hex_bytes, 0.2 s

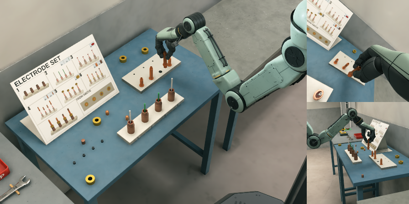R 56 1212 1392, -1 100 1, -73 -1 69, 5, tips 20 44 148, 31 68 150, 8 66 149, -14 51 67. Base. Camera 1402, 0 74 68, 100 0 0

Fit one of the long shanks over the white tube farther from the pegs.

90A6696ED80B7FA805FFF800800800800800800800800800800800800800800800
